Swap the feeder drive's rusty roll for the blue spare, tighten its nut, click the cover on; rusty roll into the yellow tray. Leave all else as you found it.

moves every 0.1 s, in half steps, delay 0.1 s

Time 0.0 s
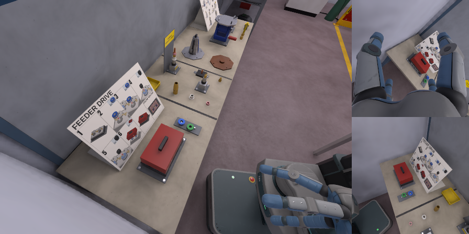C555 R558593258417554511517506598161t500407658i593500658m500593658r407500658e660583283

hold
B503500496
B510500485
B520499470
R495502503 B530499456
B538498446
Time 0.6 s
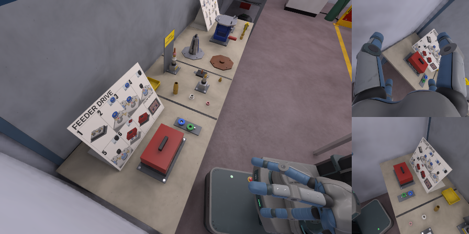C555 R548593267418554518524506597161t500407658i593500658m500593658r407500658e652583283

B544497437
B549497430
B551497429
B551497428
R501498503 B548497431
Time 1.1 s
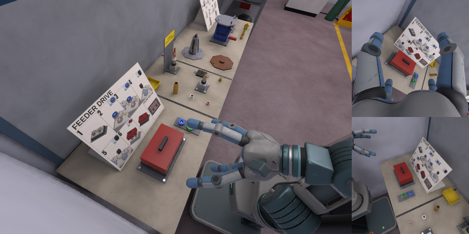C555 R520593301425554538549506587161t500407658i593500658m500593658r407500658e625583290

B544497438
B538498448
R503500499 B530499460
B520499473
B509499486
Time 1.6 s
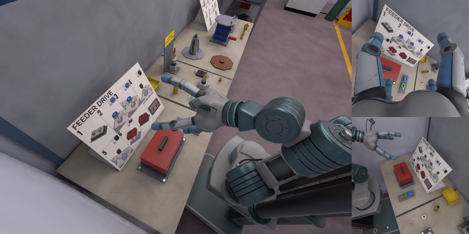C555 R507594327433554550563506577161t500407658i593500658m500593658r407500658e609583297

R501498496
hold
hold
hold
hold
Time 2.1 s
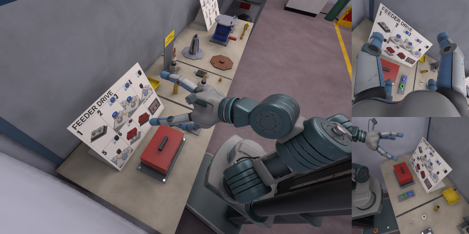C555 R506593329434554551564506577161t500407658i593500658m500593658r407500658e607583298

R498506499501496492500t500502500i498500500m500498500r502500500 B500500500
R494512500501492484500t500512500i488500500m500488500r512500500
R489518501501488477500
R487522500501486471500t500511500i489500500m500489500r511500500
R487526500500484468500t500511499i490500499m500490499r510500499
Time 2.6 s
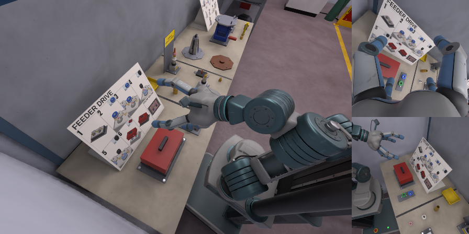C555 R505596329438562548559497581146t500418658i583500658m500583658r417500658e604582297

R487526502498482468500t500511500i489500500m500489500r511500500
R487526502498480468500t500511500i489500500m500489500r511500500
R487526502498478468500t500512500i489500500m500489500r511500500
R487526500497478470500t500512500i489500500m500489500r511500500
R487526500495478469500t500511500i489500500m500489500r511500500
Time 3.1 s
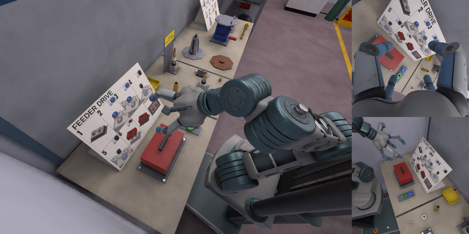C555 R501604328452580537539481590111t500437658i566500658m500566658r434500658e592576295

R487526500495478471500t500512500i489500500m500489500r511500500
R485526501495478471500t500512500i489500500m500489500r511500500
R487526502494476473500t500512500i488500500m500488500r512500500
R487526502492474472500t500512500i488500500m500488500r512500500
R487526502492474474500t500512500i488500500m500488500r512500500
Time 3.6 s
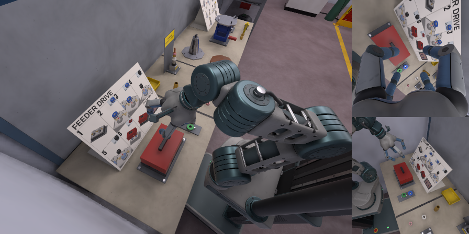C555 R498612328469592524513479597077t500454658i550500658m500550658r450500658e579571295

R485528500490474474500t500506500i487500500m500487500r513500500
R485528500489474475500t500504500i494500500m500494500r506500500
R487528500489474475500i494500500m500494500r506500500
R487528502488474477500t500506499i494500498m500494498r506500498
R485532501488474479500t500501499i498500499m500498499r502500499
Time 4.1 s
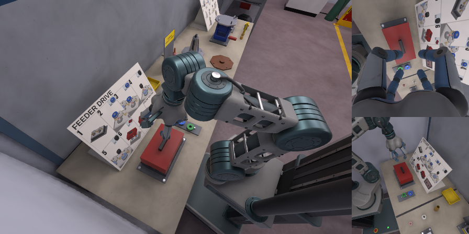C555 R495619328485598512488486598059t500462658i539500658m500539658r461500658e569569298

R487536502487476481500t500499500i499500500m500499500r501500500
R489538503488478484500t500498501
R494538500489482488500e506504573
R499538497492488493500e508502553
R504532499494494498500e507502525
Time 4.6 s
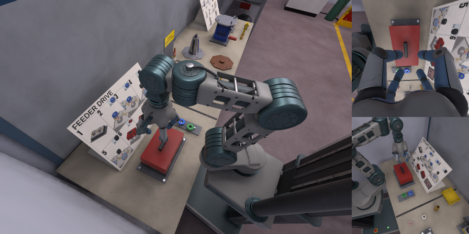C555 R493630328500600501467499594056t500463658i537500658m500537658r463500658e563568314

R501520498
R500510500
hold
hold
R504522499t500505500i496500500m500496500r504500500
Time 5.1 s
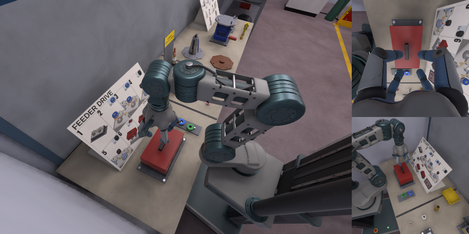C555 R493633327500600500466500594056t500463658i537500658m500537658r463500658e564568314

R513546500t500506500i495500500m500495500r505500500
R518570497i495500500m500495500r505500500
R520582498t500507498i489500497m500489497r511500497
R515580499t500501500i498500500m500498500r502500500
R508564501500500500500t500499500
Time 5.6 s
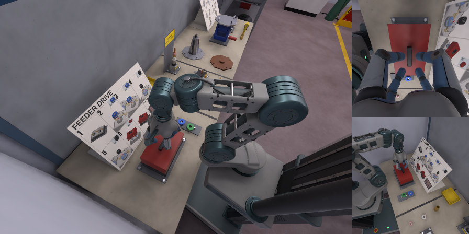C555 R496649327500600500466500594040t500471657i529500657m500529657r471500657e566569314

R502546501
R500532500
R500516500
R500504500
hold
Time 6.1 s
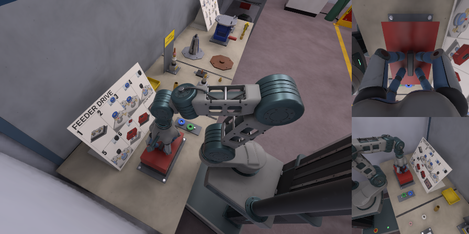C555 R497658327500600500466500594044t500468658i531500658m500531658r469500658e563568314

hold
Rt500506500i495500500m500495500r505500500
hold
Rt500506500i495500500m500495500r505500500
Rt500506500i495500500m500495500r505500500
Rt500506500i495500500m500495500r505500500
Rt500506500i495500500m500495500r505500500
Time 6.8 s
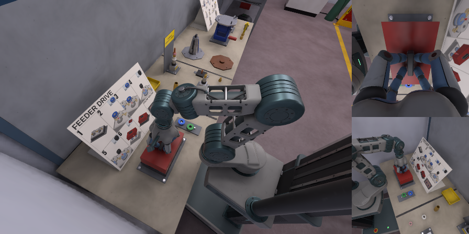C555 R497658327500600500466500594032t500475658i526500658m500526658r474500658e564568314

Rt500501500i495500500m500495500r505500500
Rt500502499i498500499m500498499r501500499
Rt500512494i483500492m500483492r516500492
Rt500523487i469500481m500469481r530500481
Rt500529482i459500471m500459471r540500472
Ri461500472m500461472r538500473
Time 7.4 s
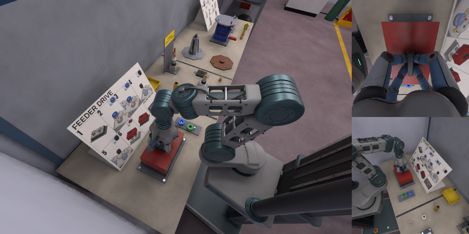C555 R497658327500600500466500594023t500480657i521500657m500521657r480500657e564568314

R500494500r537500474
R500486500
R500474500
R502464501
R500450500500496500500
R500426500500488500500
